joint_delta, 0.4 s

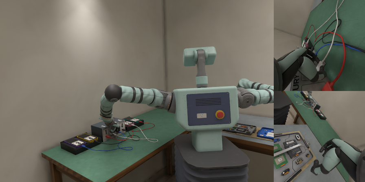R joints 26 87 -9 109 139 -83 -17, 432 -332 134, -5 2 -100, 41 91 -1, 18, tips 14 18 90, 14 60 92, 6 37 62. L joints 95 140 -130 115 157 -30 -100, 267 540 28, 21 22 -95, -74 67 -1, 6, tips 16 -26 91, 15 -51 92, 5 -38 53. Torso joints 198. Base. Camera -1115 391 566, 99 -2 -17, -2 -100 -5

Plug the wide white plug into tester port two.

R504499497499499499502501t500500500i500500500m500500500 L497480509483495483502494t501484492i503515491m500501501
